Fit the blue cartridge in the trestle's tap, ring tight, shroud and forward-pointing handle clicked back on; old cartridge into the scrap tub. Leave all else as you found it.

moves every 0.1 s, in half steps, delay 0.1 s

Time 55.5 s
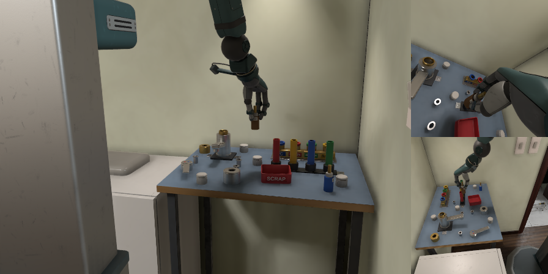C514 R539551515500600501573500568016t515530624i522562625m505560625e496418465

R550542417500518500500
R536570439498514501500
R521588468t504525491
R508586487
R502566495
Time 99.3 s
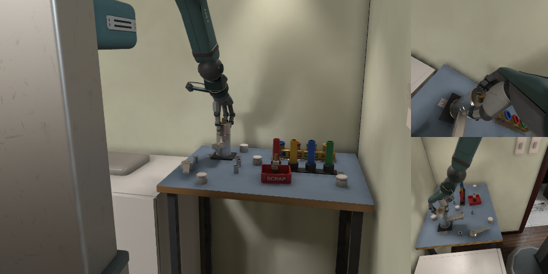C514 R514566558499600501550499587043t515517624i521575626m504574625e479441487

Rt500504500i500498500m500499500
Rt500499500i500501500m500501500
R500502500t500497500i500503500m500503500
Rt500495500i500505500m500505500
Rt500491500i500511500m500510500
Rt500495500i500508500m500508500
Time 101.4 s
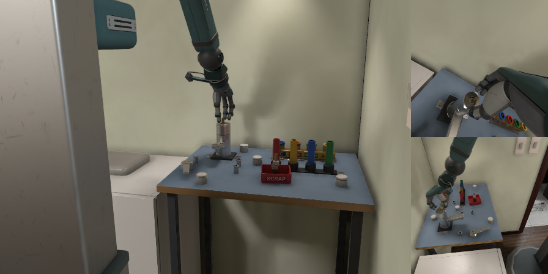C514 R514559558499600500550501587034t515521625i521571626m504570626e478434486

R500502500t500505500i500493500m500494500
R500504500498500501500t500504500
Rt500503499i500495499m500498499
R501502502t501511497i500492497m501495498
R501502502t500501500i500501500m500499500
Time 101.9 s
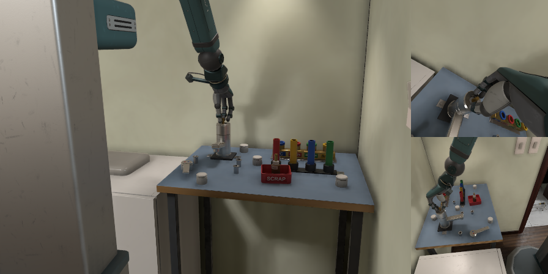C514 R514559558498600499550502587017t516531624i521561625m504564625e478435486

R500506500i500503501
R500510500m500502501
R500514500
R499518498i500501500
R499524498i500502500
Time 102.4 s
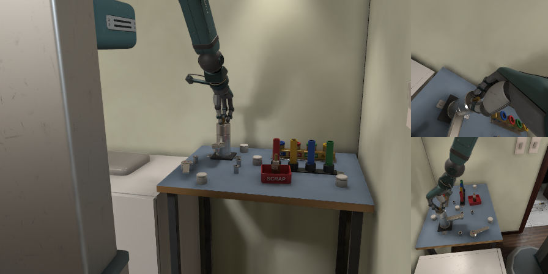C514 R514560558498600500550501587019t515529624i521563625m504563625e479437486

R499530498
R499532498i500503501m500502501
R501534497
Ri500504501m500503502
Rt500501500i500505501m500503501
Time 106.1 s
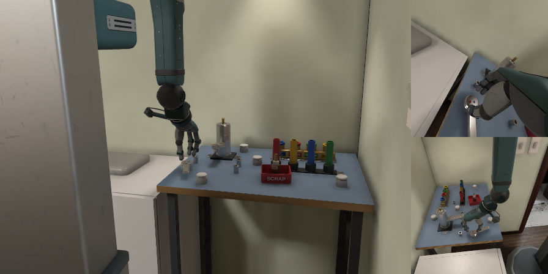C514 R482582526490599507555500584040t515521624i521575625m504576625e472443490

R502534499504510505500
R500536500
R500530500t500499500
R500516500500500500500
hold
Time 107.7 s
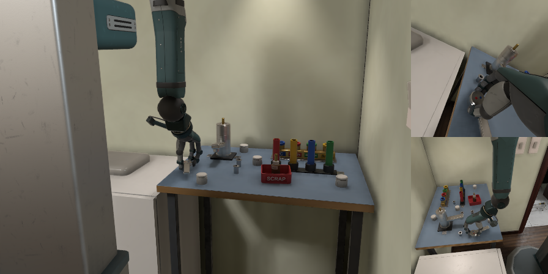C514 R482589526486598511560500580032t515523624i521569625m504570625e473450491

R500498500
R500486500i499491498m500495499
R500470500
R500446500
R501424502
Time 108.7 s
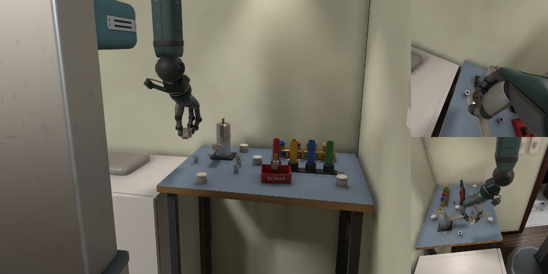C514 R482557526486598511560499580030t515524624i521568625m504570625e470418484

R548450547500504500500
R565478567498506501500
R574492574500506500500
R576500574502506499500
R578500573502506499500
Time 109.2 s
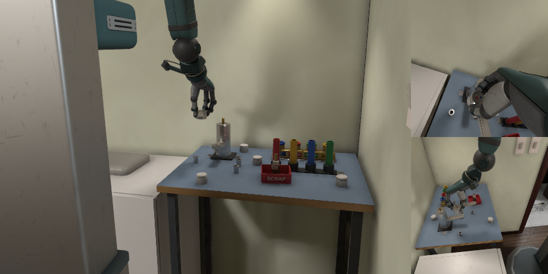C514 R499550543487599511564500577030t515523624i521568625m504570625e474418482

R574500570500506500500
R568500563
R552508546501502497500
R531514528
R515510512502502499500
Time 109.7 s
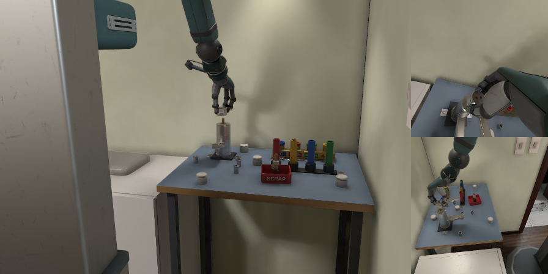C514 R513552557488599511567500575030t515523624i521568625m504570625e478428484

hold
hold
hold
R498512501499496496500
R496524501498492494500
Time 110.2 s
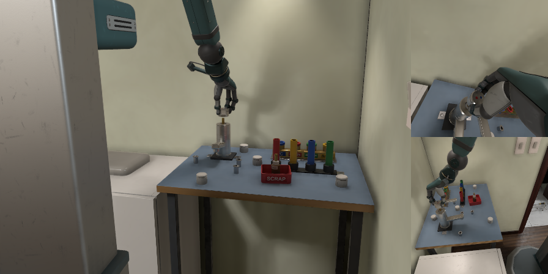C514 R514553558489599512566499575030t515523624i521568625m504570625e479429484

R496530501
R498528501499498498500
R499518498
hold
hold
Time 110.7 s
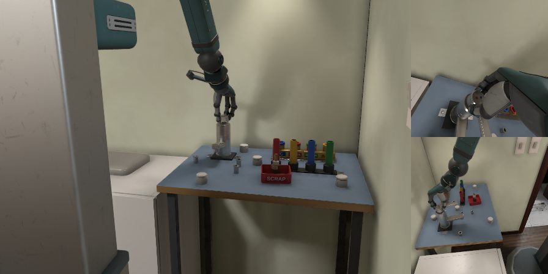C514 R514558558490599511564498577030t515523624i521568625m504569625e479434485

R500500500501504504500
R502500499501510508500
R504500499506516511500
R503500497511522513500
R501500496515524514500t500512497i500492498
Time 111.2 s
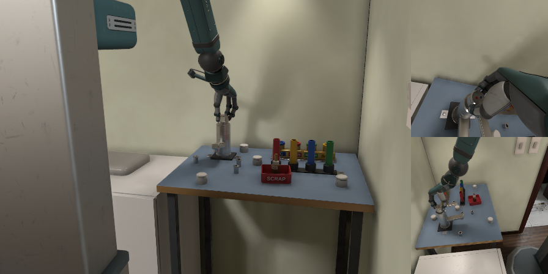C514 R514558558484597516573500569030t515523624i521568625m504569625e480434485

R501500497515522512500
R501502497511518509500
R501502497509512508500
hold
R500500500501502502500
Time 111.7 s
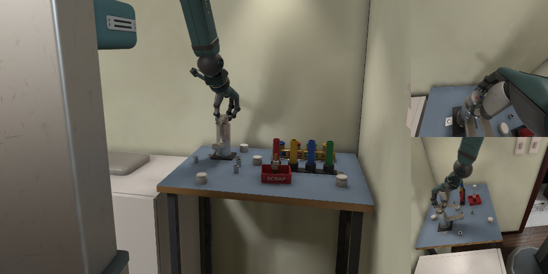C514 R514558558480594528582500558030t514523624i521568625m504569625e480434485

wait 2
Rt501509499i500494499m500496499
Rt500503500i500498500m500499500
Rt500499500i500501500m500501500
Rt500497500i500503500m500503500
Rt500495500i500505500m500505500
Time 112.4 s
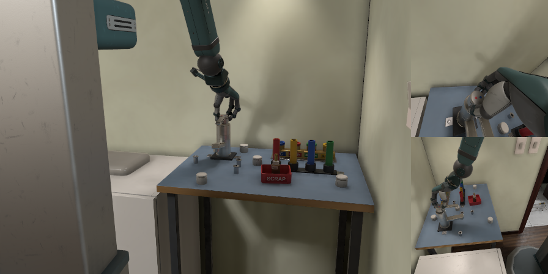C514 R514558558480594528582500558033t514522624i521569625m504570625e480434485

Rt501492500i500510500m500508500
R500500500t501495500i500507500
hold
hold
hold
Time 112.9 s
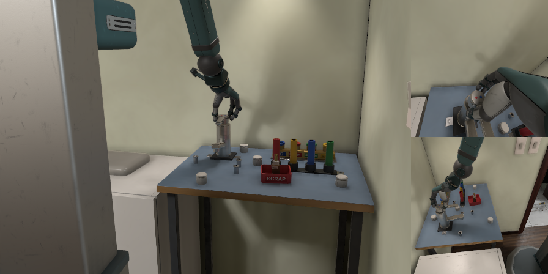C514 R514558558480594528582500558048t515515624i521578626m504579625e480434485

R500498500
R500490500
R500480500499498498500
R500472500496492495500
R500470500493488492500
R500476500494490494500
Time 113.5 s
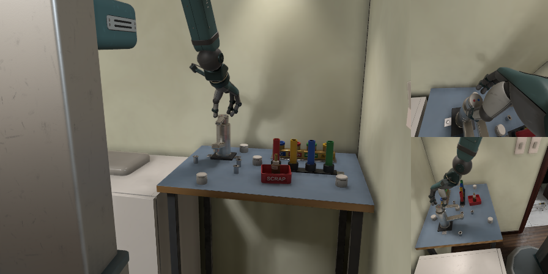C514 R514553557482595524579499562048t515515624i521578625m504579625e479429484

R501486502496492495500
R498494501
hold
R500500500
hold
R500500500498498501500t500506500i500495500m500495500
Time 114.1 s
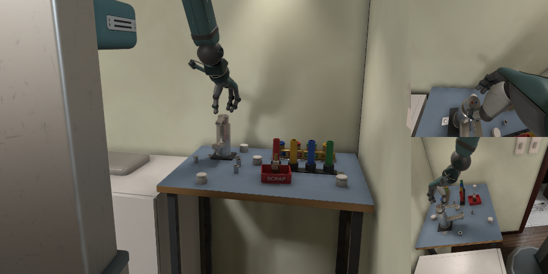C514 R514551558483596522576498564048t515515624i521578626m504579625e479428484

R501500502494492496500
R501502504491486492500i500495500m500495500
R499502503490484491500t500504500i500494500m500495500
R499502503490482491500t500504500i500495500m500495500
R499502503490482489500i500494500m500495500
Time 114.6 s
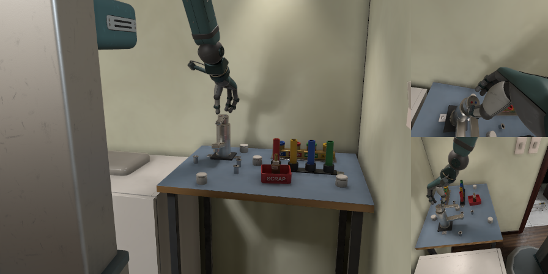C514 R514551558488598513568499573033t515522624i521570626m504571625e479428484

R499504503488480489500t500504500i500494500m500495500
R499504503489480491500t500504500i500494500m500495500
R499504503490482491500t500504500i500494500m500495500
R499502503490482491500t500504500i500494500m500495500
R499502503490482491500t500504500i500494500m500495500
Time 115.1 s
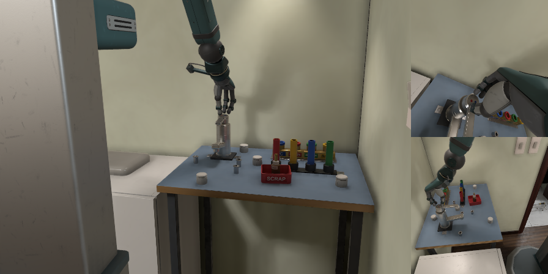C514 R514552558496600502554501584020t515528624i521561626m504563625e478429485

R498506501t500504500i500495500m500495500
R500510500497496499500t500504500m500495500
R500516500t500505500m500496500
R500522500t500505500
R499528498t500506500
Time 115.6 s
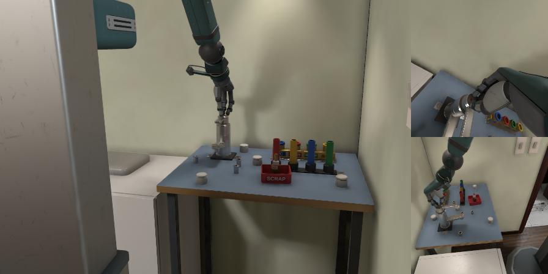C514 R514554558498600499550501587010t515531625i521556625m504557625e478431485

R499534498t500508497i499496498m500498499
R499538498t502522492i499487495m501493497
R499540498t504532486i498481491m501490495
R503540501t504529488i499487493
Rt504525490i498494497m500497499
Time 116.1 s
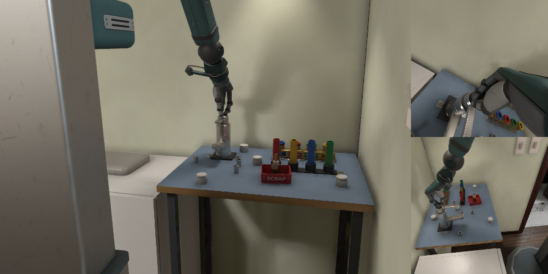C514 R513554557498600498550503587000t514538622i523544621m505548621e478432485

Rt504522492i497498499
R505508509498500501500t504521492i499496498m500500501
Rt504522491i500495497
Rt504519492i499492496m500499499
Ri499492496
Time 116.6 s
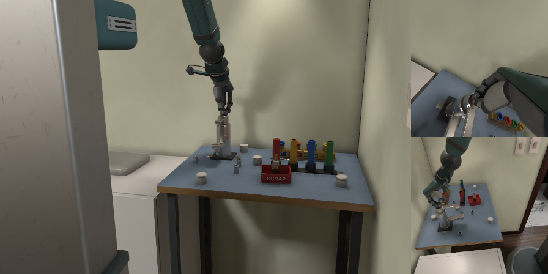C514 R514554558497600497550504587000t514542622i521548622m505549623e478431485

Ri499493496
R504506501502500499500t501485503i502517503m500513503
R506498498504502499500t501473502i501524503m499524503
R505488496506502498500t501455501i502537503m500536502
R502478495t501450498i501546500m500542500
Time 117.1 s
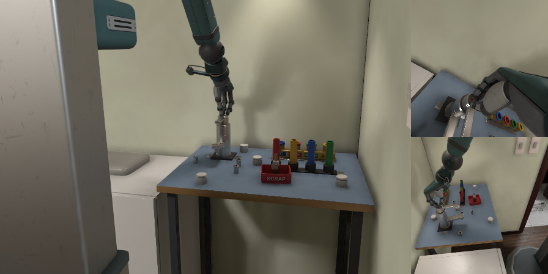C514 R514553558498600499550502586039t514518625i522572626m504572625e478430485

R500466494t501468498i500537497m500531501
R494460481t500485498i499520497m500521500
R490456472501500497500i499505499
R487458462m500503499
R484464459t500501500
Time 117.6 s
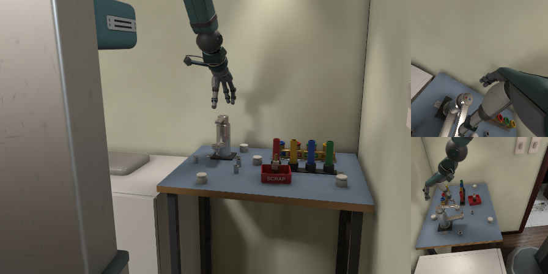C514 R513543552500600501550499586096t515487623i522607624m504606626e477418481

R486474465499500498500i500499500
R492484475
hold
R499500496
hold
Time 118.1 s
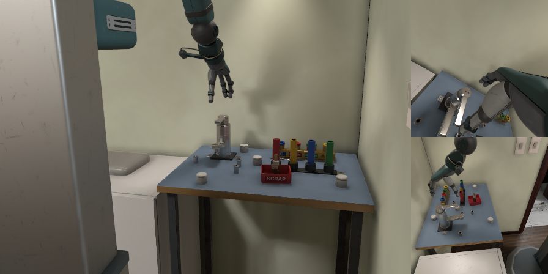C514 R510539547500600501550499587096t515488623i522606624m504606625e476413478

R500500500500500500500
hold
hold
hold
hold
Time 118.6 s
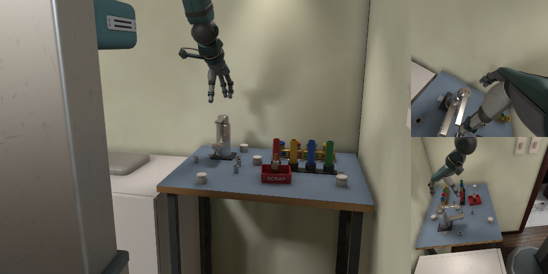C514 R510539547500600501550499587096t515488623i522606624m504606625e476413478

hold
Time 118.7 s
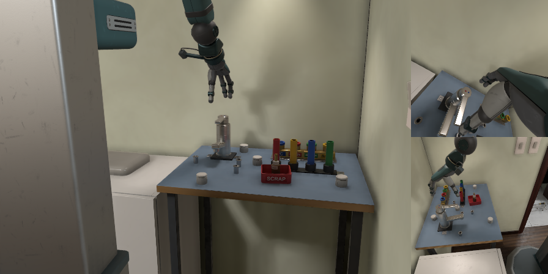C514 R510539547500600501550499587096t515488623i522606624m504606625e476413478

hold
hold
hold
hold
hold
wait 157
done
